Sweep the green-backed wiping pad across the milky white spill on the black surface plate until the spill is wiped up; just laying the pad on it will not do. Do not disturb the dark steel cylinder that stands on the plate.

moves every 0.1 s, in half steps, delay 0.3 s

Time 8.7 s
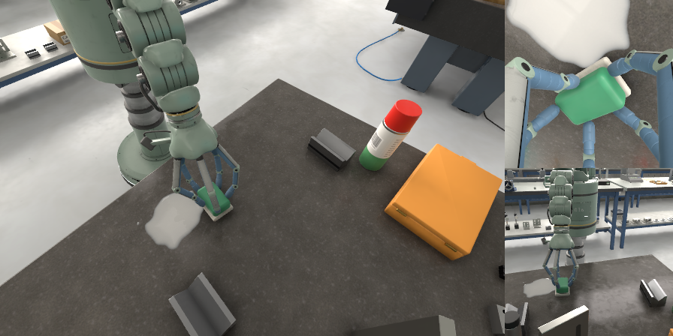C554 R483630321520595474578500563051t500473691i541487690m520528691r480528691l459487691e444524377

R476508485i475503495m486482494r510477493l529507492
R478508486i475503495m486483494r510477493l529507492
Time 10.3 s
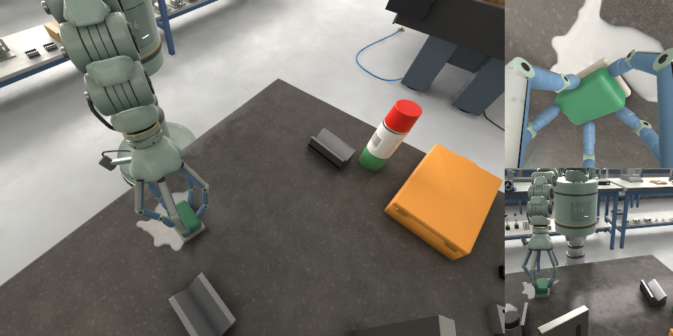C554 R467630308520594474578501563051t500473691i541487690m520528691r480528691l459487691e432529369

R481508486i476501495m488485495r508476493l530506492
R481508486i476501495m488485495r508476493l530506492
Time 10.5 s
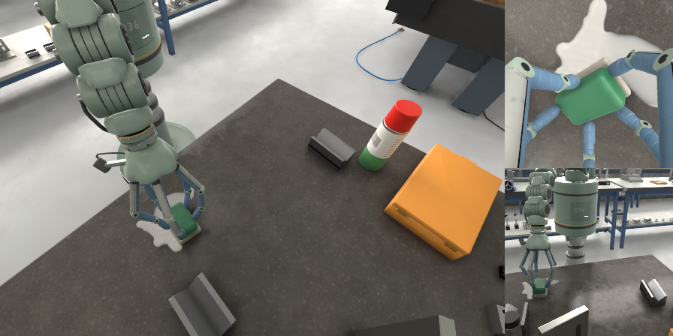C554 R465630307520594474578501563051t500473691i541487690m520528691r480528691l459487691e431529369

R481508489t499519493i476500495m488485495r508476493l530506492
R481508489t499519493i476500496m488485495r508476493l530506492
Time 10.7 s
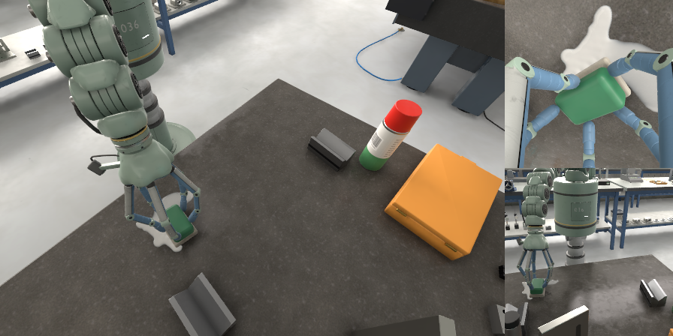C554 R464630306520594474578501563051t500473691i541487690m520528691r480528691l459487691e429530368

R479508487t499519493i476500496m488486495r507476493l530506492
R477508484t499519493i476500496m488486495r507476493l530506492
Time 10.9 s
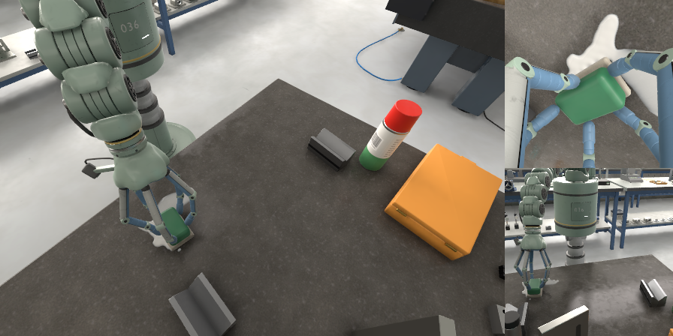C554 R462630304520594474578501563051t500473691i541487690m520528691r480528691l459487691e428531367

R476508482t499519493i476500496m488486495r507476493l530506492
R473508485t499519493i476500496m488486495r507476493l530506492
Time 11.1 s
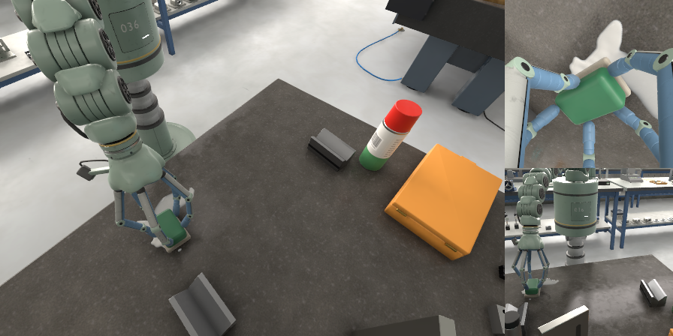C554 R460630303520594474578500563051t500473691i541487690m520528691r480528691l459487691e426532367

R468508488t499519493i476500496m488486495r507476493l530506492
R464508497i476499496m488486496r507476494l530506492
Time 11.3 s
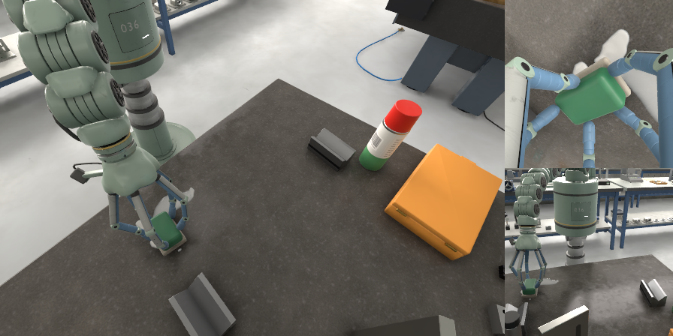C554 R458630301520594474578500563052t500473691i541487690m520528691r480528691l459487691e425534366

R465508512i477499496m488487496r507476494l530506492
R469508526t499519494i477499496m488487496r507476493l530506492
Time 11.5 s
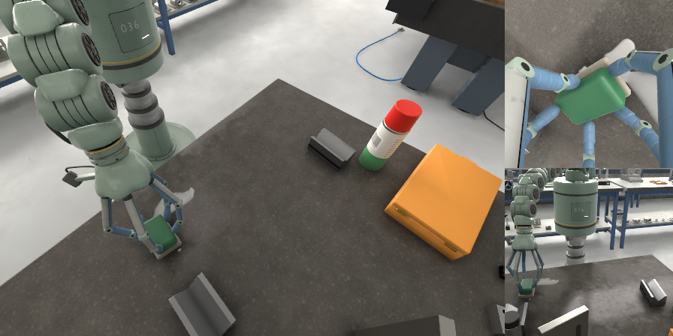C554 R456630299520594474578501563052t500473691i541487690m520528691r480528691l459487691e423536365

R472508531t499519494i477499496m488487496r507476493l530506492
R475508534t499519494i477499496m488487496r507476493l530506492
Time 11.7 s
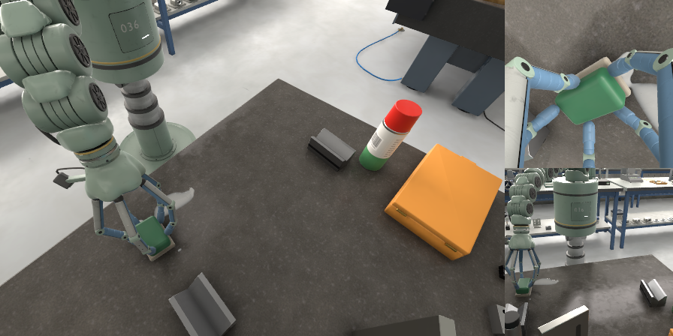C554 R452630299520594474578501563052t500473691i541487690m520528691r480528691l459487691e421535364

R475508534t499519493i477499496m488487496r507476493l530506492
R477508534t499520493i477498496m488487496r507476493l530506492
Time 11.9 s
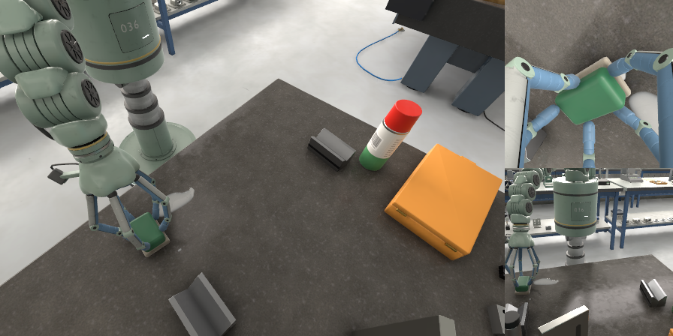C554 R449630301520594474578501563052t500473691i541487690m520528691r480528691l459487691e419530365

R484508537t499520493i477498496m489487496r507476493l530505492
R495508535t499519493i477498496m489487496r507476493l530505492
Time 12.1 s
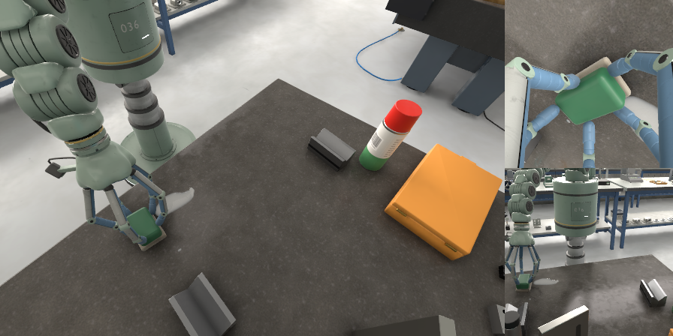C554 R447630304520594474578501562052t500473691i541487690m520528691r480528691l459487691e417526365

R509508535t499519493i477498496m489487495r507476493l530505491
R518508531t499519493i477498496m489488496r507476493l530505492
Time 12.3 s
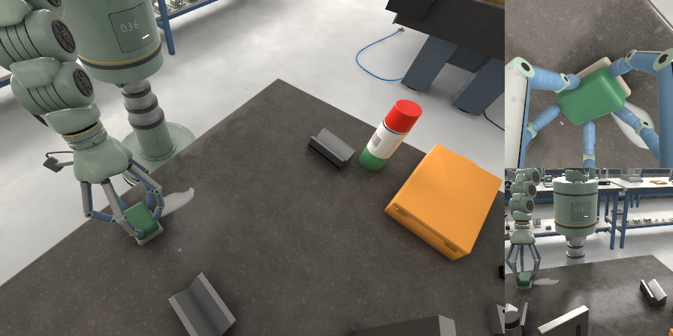C554 R445630308520594474578501563052t500473691i541487690m520528691r480528691l459487691e416523366

R527508525t499519493i477498496m489488496r507476493l530505492
R528508524t499519493i477498496m489488496r507476493l530505492
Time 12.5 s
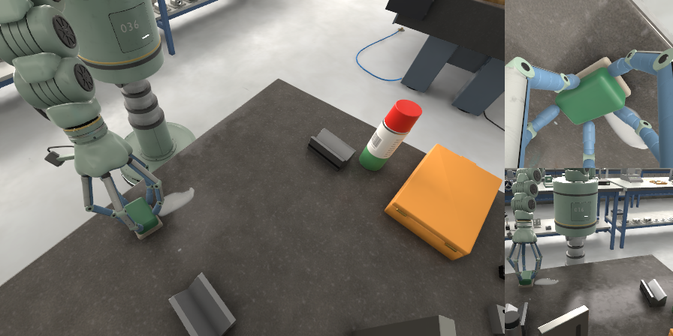C554 R444630311520594474578501562052t500473691i541487690m520528691r480528691l459487691e416520367

R527508525t499519493i477498496m489488496r507476493l530505492
R527508525t499519493i477498496m489488496r507476493l530505492
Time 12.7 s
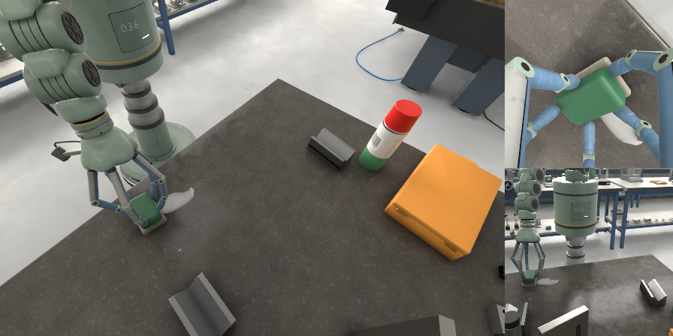C554 R446630313520594474578501563052t500473691i542487690m520528691r480528691l459487691e417519369

R526508524t499519493i477498496m489488496r507476493l530505492
R527508523t499519493i477498496m489488496r507476493l530505492
